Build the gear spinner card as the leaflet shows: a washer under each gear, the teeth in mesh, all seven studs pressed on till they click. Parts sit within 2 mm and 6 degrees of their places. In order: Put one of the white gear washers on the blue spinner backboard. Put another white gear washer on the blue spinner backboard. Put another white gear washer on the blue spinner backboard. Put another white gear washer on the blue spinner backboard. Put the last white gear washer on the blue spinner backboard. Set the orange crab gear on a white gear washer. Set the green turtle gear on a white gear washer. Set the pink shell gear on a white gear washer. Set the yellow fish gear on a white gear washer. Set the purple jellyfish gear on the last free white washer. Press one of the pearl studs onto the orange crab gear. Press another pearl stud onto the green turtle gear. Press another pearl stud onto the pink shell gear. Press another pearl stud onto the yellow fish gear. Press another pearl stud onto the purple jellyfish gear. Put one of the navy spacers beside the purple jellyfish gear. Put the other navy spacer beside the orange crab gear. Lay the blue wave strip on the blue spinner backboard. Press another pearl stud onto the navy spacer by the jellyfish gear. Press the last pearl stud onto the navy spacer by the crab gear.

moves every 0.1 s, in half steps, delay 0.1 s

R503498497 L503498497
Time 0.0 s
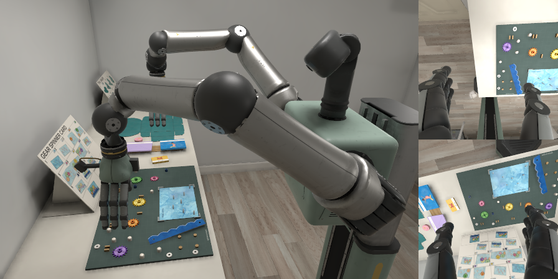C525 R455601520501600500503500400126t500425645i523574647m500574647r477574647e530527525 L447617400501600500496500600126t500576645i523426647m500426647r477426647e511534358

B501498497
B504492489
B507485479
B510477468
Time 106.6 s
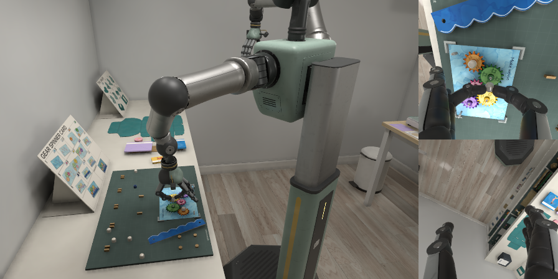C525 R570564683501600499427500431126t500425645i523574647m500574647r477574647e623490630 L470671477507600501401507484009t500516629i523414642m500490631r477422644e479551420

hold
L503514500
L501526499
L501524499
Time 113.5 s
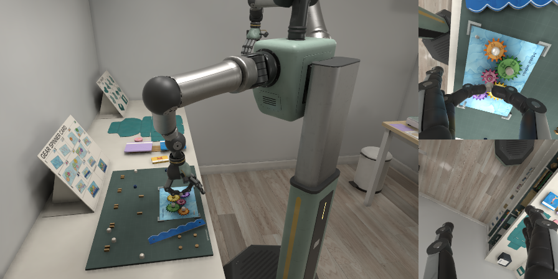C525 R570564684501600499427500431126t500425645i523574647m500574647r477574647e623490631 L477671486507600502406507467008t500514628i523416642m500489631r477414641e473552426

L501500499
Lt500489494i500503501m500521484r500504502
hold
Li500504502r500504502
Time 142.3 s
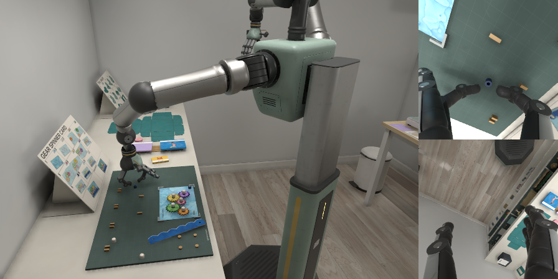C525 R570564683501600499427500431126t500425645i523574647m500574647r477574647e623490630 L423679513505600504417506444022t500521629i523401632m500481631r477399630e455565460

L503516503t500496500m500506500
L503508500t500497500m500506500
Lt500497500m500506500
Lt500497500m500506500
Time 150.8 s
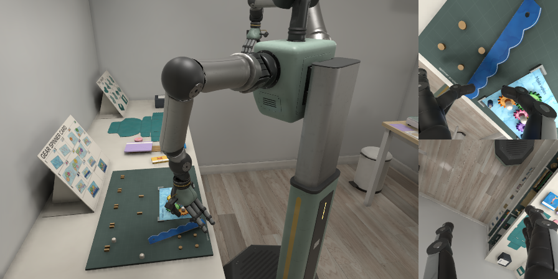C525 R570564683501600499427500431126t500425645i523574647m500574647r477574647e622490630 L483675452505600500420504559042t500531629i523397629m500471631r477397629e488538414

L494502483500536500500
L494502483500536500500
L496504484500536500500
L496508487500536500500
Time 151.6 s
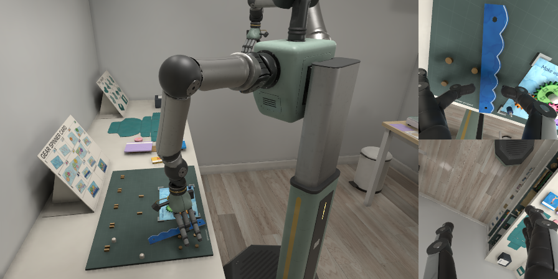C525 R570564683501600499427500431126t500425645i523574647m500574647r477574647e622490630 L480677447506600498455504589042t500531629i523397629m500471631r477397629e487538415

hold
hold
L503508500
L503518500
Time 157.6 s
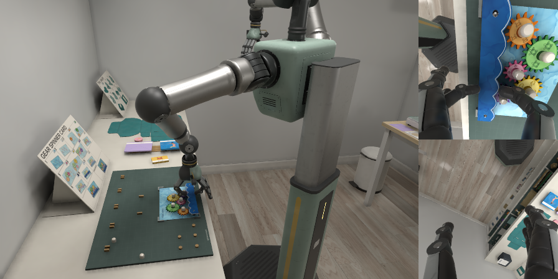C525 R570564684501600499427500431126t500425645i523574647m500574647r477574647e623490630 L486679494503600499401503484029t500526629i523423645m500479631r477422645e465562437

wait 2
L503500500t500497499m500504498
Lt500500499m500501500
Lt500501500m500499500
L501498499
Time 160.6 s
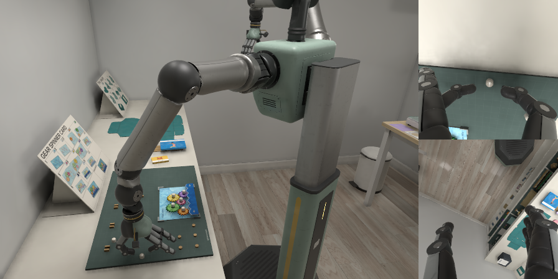C525 R569564683501600499427500431126t500425645i523574647m500574647r477574647e622490630 L451678416507600501401507485040t500530629i523402633m500472631r477397629e486540415

hold
hold
L500500500t500496501i500495495m500504500
L500504503t500495501m500505500
L500506503t500495500m500505500
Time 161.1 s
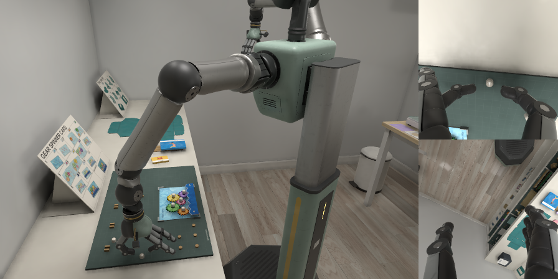C525 R569564683501600499427500431126t500425645i523574647m500574647r477574647e622490630 L451678416507600501401507485037t500528629i523402634m500474631r477397629e486541415

L501506501t500496500m500505500
L503506500m500505500
L503508500t500497500m500505500
L503512500t500497500m500505500
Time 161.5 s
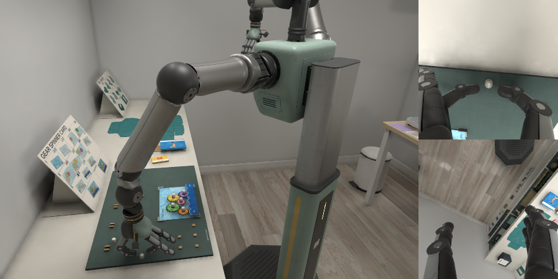C525 R569564683501600499427500431126t500425645i523574647m500574647r477574647e622490630 L451679417507600501401507485028t500524629i523402633m500479631r477397629e485541416

L503514500t500496500m500505500
Lt500496500m500505500
Lt500496499m500505500
Lt500496499m500505500
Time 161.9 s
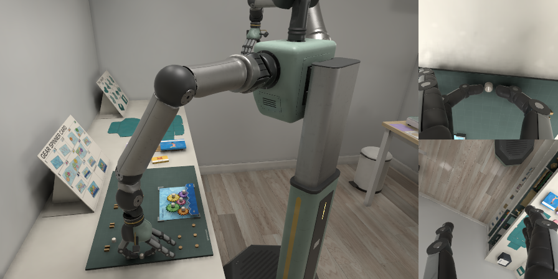C525 R569564683501600499427500431126t500425645i523574647m500574647r477574647e622490630 L451682417507600501401507485017t500520630i523402633m500486631r477397629e483543417

Lt500496500m500505500
Lt500496500m500505500
Lt500499499m500504498r500500501
Lt500498497i500497498m500505496r500503503
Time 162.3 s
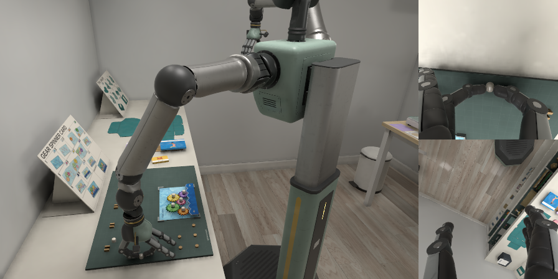C525 R570564683501600499427500431126t500425645i523574647m500574647r477574647e622490630 L451682417507600501401507485010t500517630i523402633m500490632r477397629e483543417

L503486500t500496497i500498498m500507496r500506505
L503470503i500499499r500504503e518486487
L509450517i500501501e530472481
L516442538t500495498i500504503m500507497r500498498e532470481
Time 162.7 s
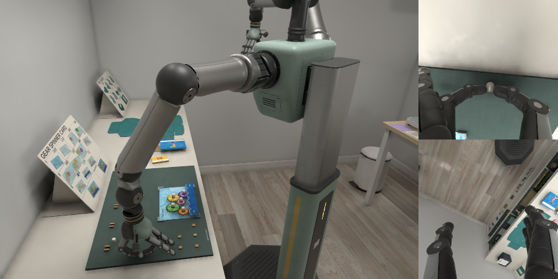C525 R569564683501600499427500431126t500425645i523574647m500574647r477574647e622490630 L451678417507600501401507485009t500517629i523401632m500491630r477405636e487539414

L527454566m500508496r500497498
L532474590t500494497m500509495r500497498
L535488599t500493497i500504503m500510495r500498498
L538496604t500492496i500505503m500511494
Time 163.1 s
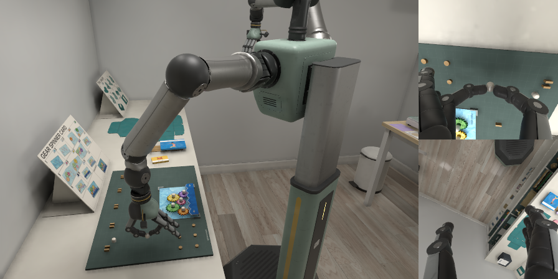C525 R570564683501600499427500431126t500425645i523574647m500574647r477574647e622490630 L456669433507600501401507485009t500517629i523405635m500491631r477404635e490536413

L539500603i500505503r500501500
L538498601t500492496i500504503m500512493r500505503e477526512
L538498601t500491495i500503502m500513492r500507504
L536498603
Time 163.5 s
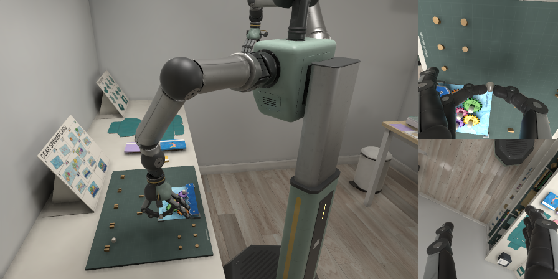C525 R569564683501600499427500431126t500425645i523574647m500574647r477574647e622490630 L464669455507600501401507485009t500517629i523410639m500491631r477408637e485541415

L538498604t500490495i500503502m500515491r500505503
L539498603
L539500603t500489494i500503502m500516490r500503502
L539500606t500489493m500517488r500504502
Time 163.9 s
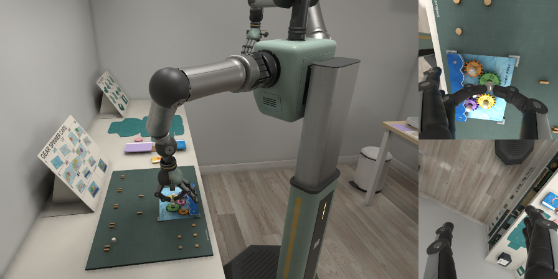C525 R570564683501600499427500431126t500425645i523574647m500574647r477574647e622490630 L472669478507600501401507485009t500517630i523413641m500491631r477413640e475549424

L536498600
L536498600t500488492i500502501m500518487r500504502
L536500594
L529502579t500487492i500502501m500520486r500503502e458538574
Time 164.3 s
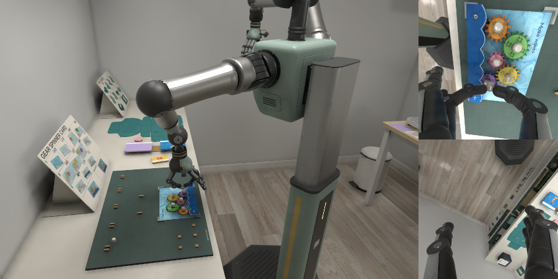C525 R570564683501600499427500431126t500425645i523574647m500574647r477574647e623490630 L480669500507600501401507485009t500517630i523416642m500491631r477417642e464561439

L522506558i500503501r500503502
L516508538
L510506515i500503502r500503501
L504504504503500500500i500503502r500502501
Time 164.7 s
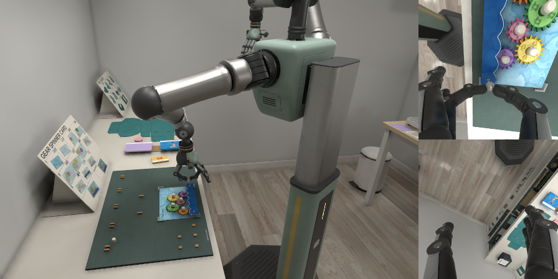C525 R570564684501600499427500431126t500425645i523574647m500574647r477574647e623490630 L483671511507600500401507485008t500517630i523419643m500491631r477420644e460565448

hold
Li500501500
hold
hold
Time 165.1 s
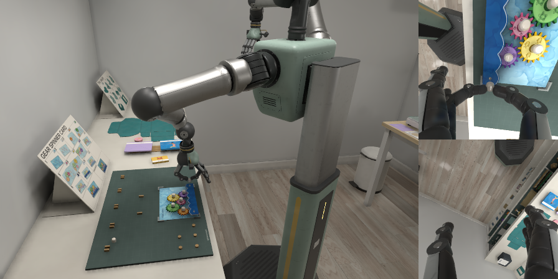C525 R570564683501600499427500431126t500425645i523574647m500574647r477574647e623490630 L484671512507600501401507485008t500517630i523421645m500491631r477422645e460565448

L501512499499500501500i500501500
L503522497
L504522499
L503514500
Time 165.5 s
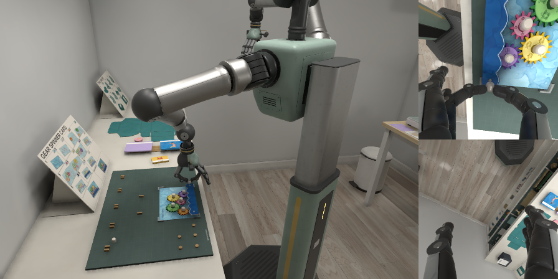C525 R570564684501600499427500431126t500425645i523574647m500574647r477574647e623490630 L484675512507600501401507485008t500517630i523422645m500491631r477422645e459567450

L501508499
L501506499
hold
hold
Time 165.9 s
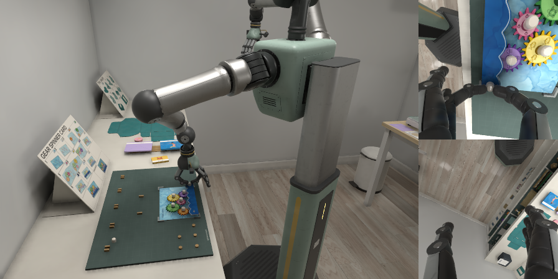C525 R570564684501600499427500431126t500425645i523574647m500574647r477574647e623490630 L484677512507600501401507485008t500517630i523422645m500491631r477422645e459568450

hold
L500504500
L501510499
L501512499
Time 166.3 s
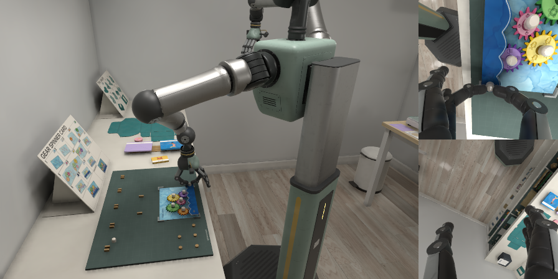C525 R570564684501600499427500431126t500425645i523574647m500574647r477574647e623490630 L484677512506600501401507485009t500516629i523422645m500490631r477422645e459568450

L501516499
hold
hold
hold
L501506499t500493497m500512494
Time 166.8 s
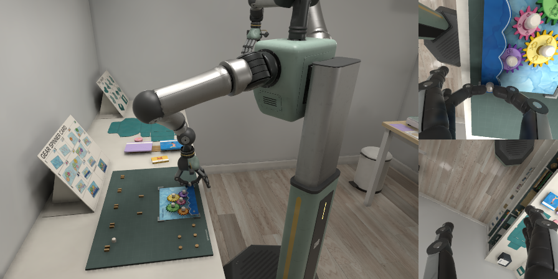C525 R570564684501600499427500431126t500425645i523574647m500574647r477574647e623490631 L484678512506600501401506485009t500516628i523422645m500490630r477422645e459568450

L501500499t500500501m500501500
Lt500501500m500500501
Lm500499500
Lt500502500m500499500
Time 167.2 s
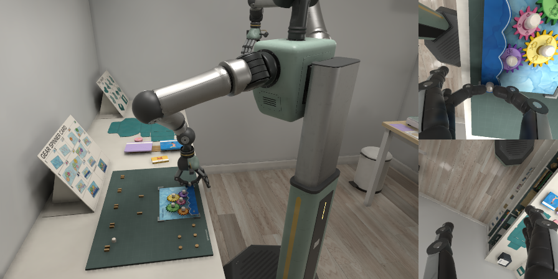C525 R570564684501600499427500431126t500425645i523574647m500574647r477574647e623490630 L484678512506600501401506485010t500517628i523422645m500490630r477422645e459568450

L501498499t500502500m500498500
L503486500t500506500i500498499m500494500r500498499
L499474496t500507500i500488494m500489500r500488493
L484472476500498500500t500505500i500483491m500491500r500484491
L466478452500496500500t500502500i500484490m500495500r500484490
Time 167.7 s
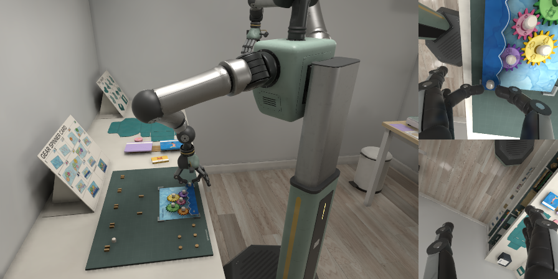C525 R570564684501600499427500431126t500425645i523574647m500574647r477574647e623490630 L483674511506600501401506485023t500523629i523415642m500482630r477416642e460565447

L450488431500494500500t500500501i500489492r500487491
L441496420500494500500i500496496r500491493
L437500416500496500500
L434500413500496500500t500499500i500496497r500497497
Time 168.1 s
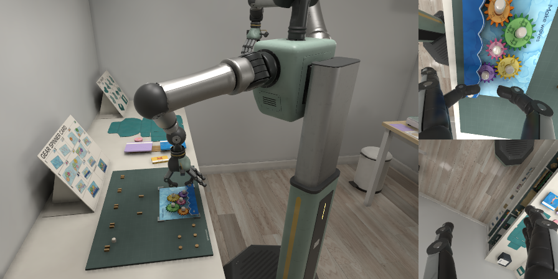C525 R570564683501600499427500431126t500425645i523574647m500574647r477574647e623490630 L472672496507600501402507481027t500523629i523405636m500479630r477400631e467556433

L437500416500494500500
L437498416500494500500i500495496
L437498416500494500500i500496496
Re496504501 L437498413499494501500i500496496e525484474
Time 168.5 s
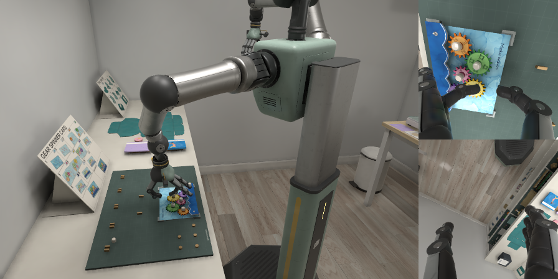C525 R570564684501600499427500431126t500425645i523574647m500574647r477574647e623490630 L457672478507600501403507477026t500523629i523401633m500479630r477398629e474549425

L440498416499496501500
L438498417500496500500i500498498
L437500413500494500500
L438498417501494501500
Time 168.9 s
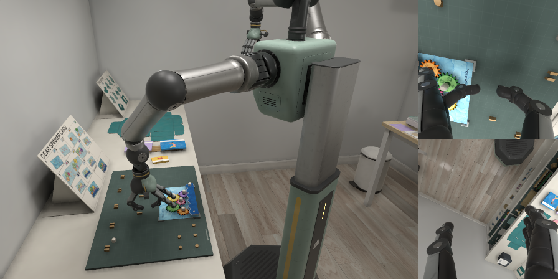C525 R570564683501600499427500431126t500425645i523574647m500574647r477574647e623490631 L444672459507600502404507473026t500523629i523403634m500479630r477398629e477547421

L437498416499494501500i500498498
L438500417499496501500
L447508428500496500500i500497497
L456516440500496500500
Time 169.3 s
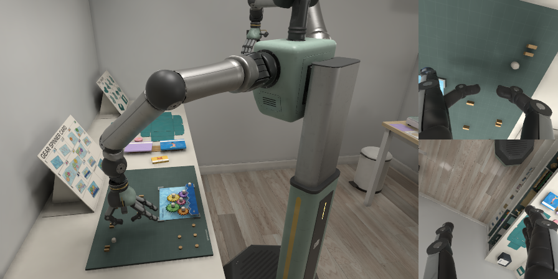C525 R570564683501600499427500431126t500425645i523574647m500574647r477574647e623490631 L430672441507600502405507470026t500523629i523405636m500479630r477398629e476548423

L471522458499496501500i500495496
L484522476
L494512489
L500502497i500496496
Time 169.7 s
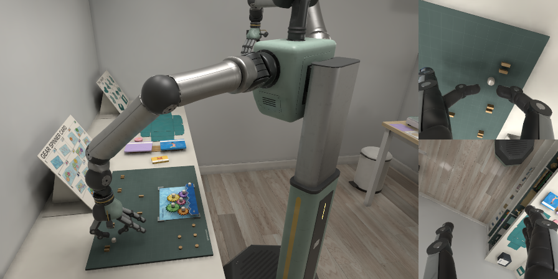C525 R569564683501600499427500431126t500425645i523574647m500574647r477574647e623490631 L424677433507600502406507468026t500523629i523402633m500479630r477398629e473552426

Li500496496
hold
Li500498498
hold
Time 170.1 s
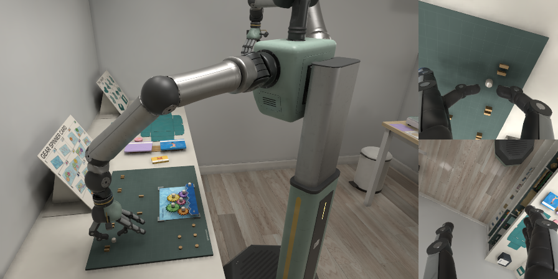C525 R570564683501600499427500431126t500425645i523574647m500574647r477574647e623490631 L423677433507600502406507467026t500523629i523402633m500479630r477398629e473552426

hold
L503498503
Li500495495
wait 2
L501506501t500497500m500503500
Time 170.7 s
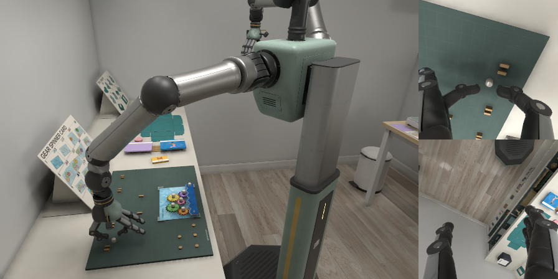C525 R570564683501600499427500431126t500425645i523574647m500574647r477574647e623490631 L423678433507600502406507467026t500523629i523402633m500479630r477398629e473552426

L500516503t500495500m500505500
L501520501
L503516500t500496500m500505500
L503508500t500497500m500505500
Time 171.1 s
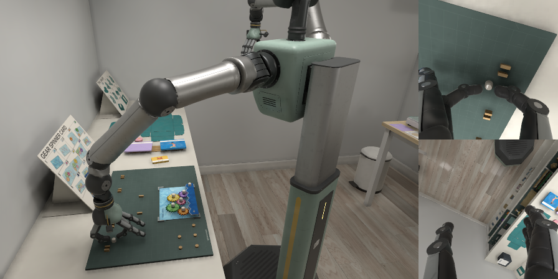C525 R569564683501600499427500431126t500425645i523574647m500574647r477574647e623490631 L423682434507600502406507467017t500518629i523402633m500484630r477398629e471554428

Lt500497500m500505500
Lt500496500m500505500
Lt500499500m500501500
Lt500498498i500496497m500505497r500501502
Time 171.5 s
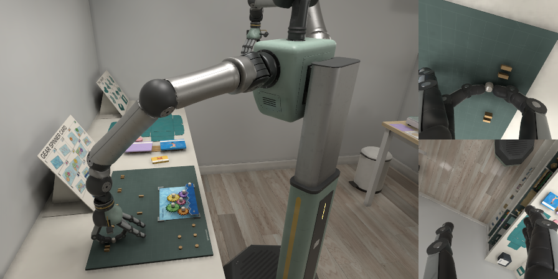C525 R570564683501600499427500431126t500425645i523574647m500574647r477574647e623490631 L423682434507600502406507467011t500516630i523402633m500488631r477398629e471554428

Li500498498r500502502
L503496500t500497498i500499499m500506497r500504503
L503484500m500505498r500505505
L506468503i500503503r500504504
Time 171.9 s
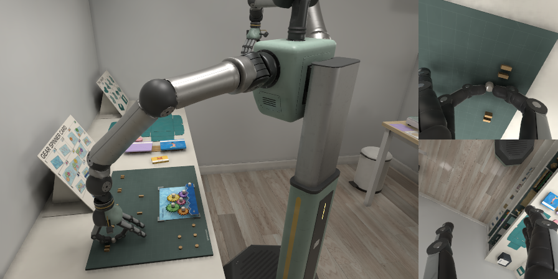C525 R569564683501600499427500431126t500425645i523574647m500574647r477574647e623490631 L423681434507600502406507467009t500516629i523401632m500489630r477401632e471554428

L520452508r500503503
L537442517t500496498r500501501
L562452531i500500499r500499499e541466459
L584470543
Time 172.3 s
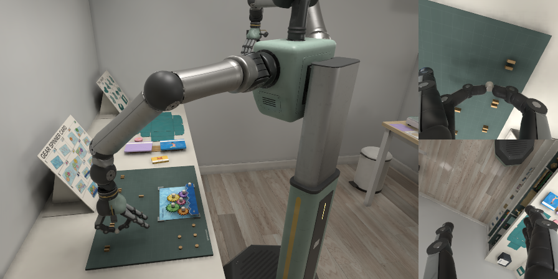C525 R569564683501600499427500431126t500425645i523574647m500574647r477574647e623490631 L431670438506600502406506467009t500516629i523404635m500490630r477403634e479546420

L595488549i500500499m500505498
L598496549i500501501
L598498549
L598498549
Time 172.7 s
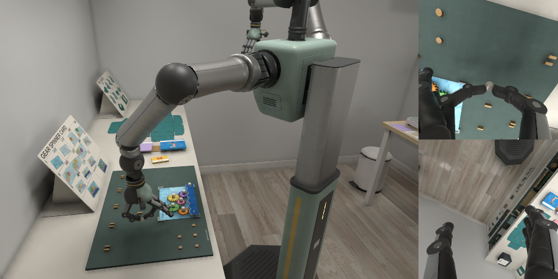C525 R570564683501600499427500431126t500425645i523574647m500574647r477574647e623490631 L451669448506600501406506468009t500515629i523404634m500489630r477405635e485541415

L599498550
L599498550e511496491
L598498549e508504494
L595500549
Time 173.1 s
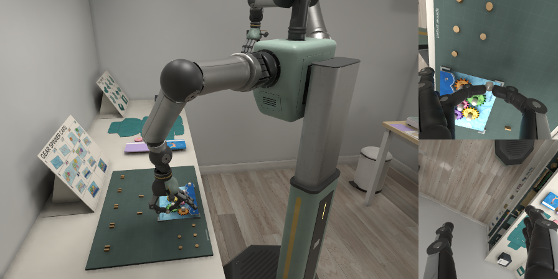C525 R570564683501600499427500431126t500425645i523574647m500574647r477574647e622490630 L472669459506600502406506468009t500515629i523405635m500489631r477405635e488540414

L588502542501500499500
L577502539
L557504528
L538506518
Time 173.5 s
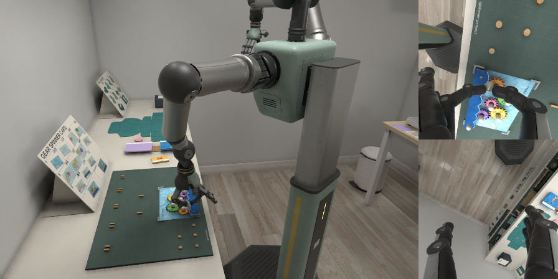C525 R570564684501600499427500431126t500425645i523574647m500574647r477574647e622491630 L488670467507600502406507468009t500515629i523405635m500489631r477405635e485542415

L520506508
L507504501
L501502499
hold
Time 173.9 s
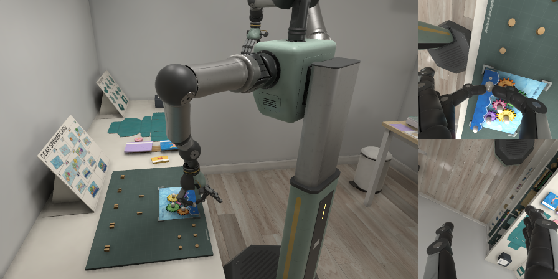C525 R570564684501600499427500431126t500425645i523574647m500574647r477574647e622491630 L491671469507600502406507468009t500515629i523405635m500489631r477405635e484543416

hold
L500514500500500503500
L500526500500500506500
L500522500
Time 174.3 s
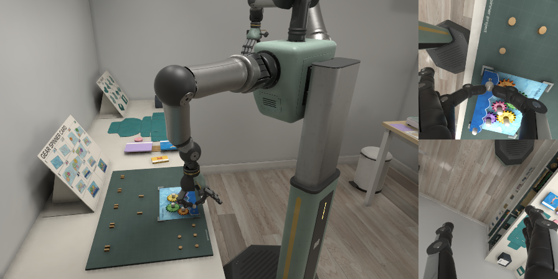C525 R570564683501600499427500431126t500425645i523574647m500574647r477574647e622491630 L491674469505600502406505468009t500515629i523405635m500489631r477405635e482544418

L501512499
L501508499
L503506500
L503504500
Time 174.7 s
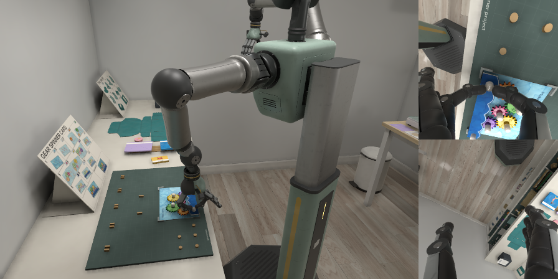C525 R570564683501600499427500431126t500425645i523574647m500574647r477574647e622491630 L490677469504600502406505468009t500515629i523405635m500489631r477405635e481546419

hold
hold
hold
L503504500
L503508500
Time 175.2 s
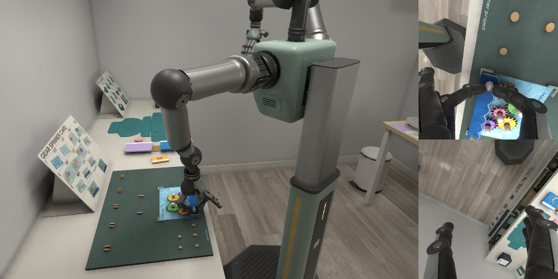C525 R570564683501600499427500431126t500425645i523574647m500574647r477574647e622491630 L490677469504600502405505468009t500515629i523405635m500489631r477405635e480546419

L501510499
L501514499
Lt500497500m500506498
hold
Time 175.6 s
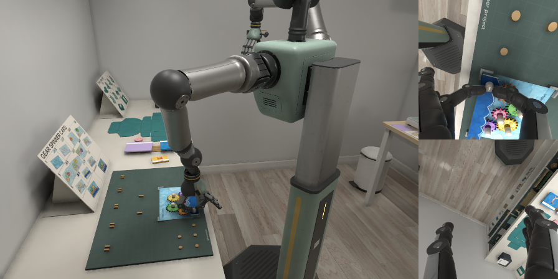C525 R570564684501600499427500431126t500425645i523574647m500574647r477574647e622491630 L490678469504600502405505468009t500516627i523405635m500489629r477405635e480547419

hold
L501502499t500498500m500503500r500498499
L501498499t500500499m500501500r500499500
L501498499t500501500m500500499
Lm500499500
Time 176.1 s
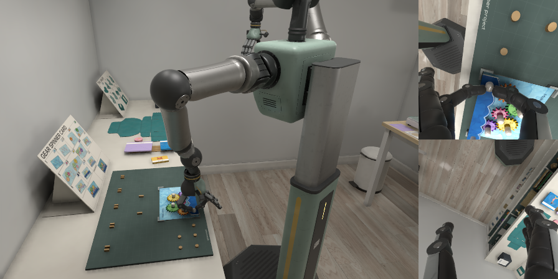C525 R570564684501600499427500431126t500425645i523574647m500574647r477574647e622491630 L490678469504600502405505468010t500516628i523405635m500489630r477404635e480547419

Lt500502500m500498500
L501496499m500498500
L503486500t500505500i500499499m500494500
L503474500t500505501i500496497m500492501r500496496
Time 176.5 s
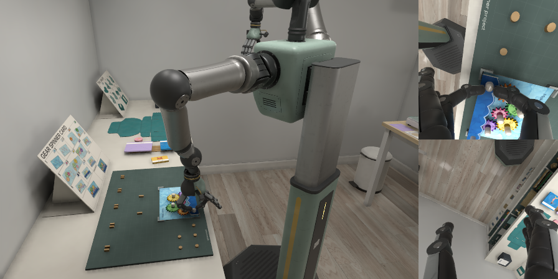C525 R570564684501600499427500431126t500425645i523574647m500574647r477574647e622491630 L490677469504600502406505468015t500518628i523405635m500486629r477405636e481546419

L501456496i500495496r500495496
L501442487i500495496r500496497e544466470
L505438463i500496497r500496497e566454461
L508444438r500496496
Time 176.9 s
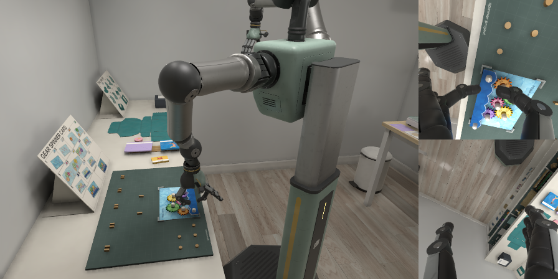C525 R570564684501600499427500431126t500425645i523574647m500574647r477574647e622490630 L491666465504600502405505468025t500522628i523399630m500480630r477402633e491538412

L506456422i500499499m500499500r500496496
L505470424
L505484438
L504492462
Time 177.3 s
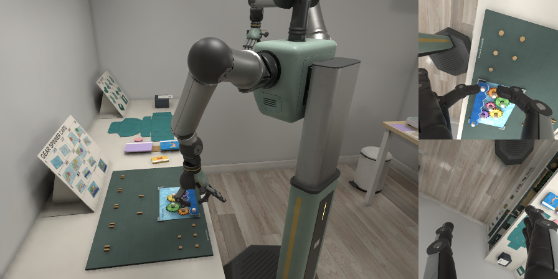C525 R570564683501600499427500431126t500425645i523574647m500574647r477574647e622490630 L492659450504600502406505468026t500522628i523398630m500479630r477402633e506525407

L501496482e517496494
hold
hold
hold
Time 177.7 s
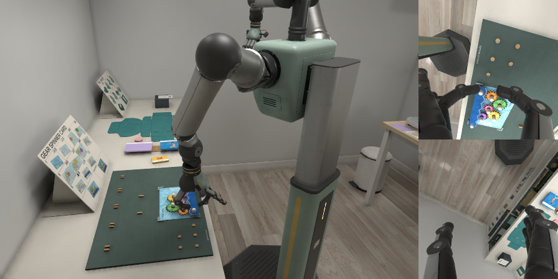C525 R570564683501600499427500431126t500425645i523574647m500574647r477574647e622490631 L492658448504600502405505468026t500522628i523398629m500479630r477402633e508525407

hold
hold
L501500499
hold
L503500497
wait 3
